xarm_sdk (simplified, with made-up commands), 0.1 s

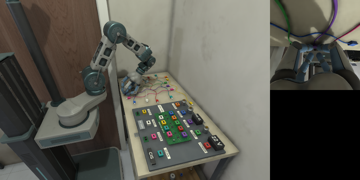R 364 185 26, -65 -10 -75, -42 -78 46, 22, tips 0 -22 157, 21 0 156, 0 19 156, -19 0 156. Base. Camera 295 -598 562, 14 82 -56, 98 -20 -5
arm.set_servo_cartesian([363.6, 184.6, 26.4, 148.4, 27.6, -44.2])
arm.set_gripper_position(116)
arm.move_thumb(0.0, -21.8, 156.8)
arm.move_index(21.4, 0.0, 156.4)
arm.move_middle(0.0, 19.2, 155.6)
arm.move_ring(-19.2, 0.0, 155.5)
base.move(0.0, 0.0, 0.0)

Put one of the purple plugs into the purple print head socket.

arm.set_servo_cartesian([362.6, 184.6, 31.3, 148.4, 27.6, -44.1])
arm.set_gripper_position(107)
arm.move_thumb(0.0, -20.4, 156.3)
arm.move_index(19.4, 0.0, 155.4)
arm.move_middle(0.0, 18.8, 155.4)
arm.move_ring(-18.8, 0.0, 155.3)
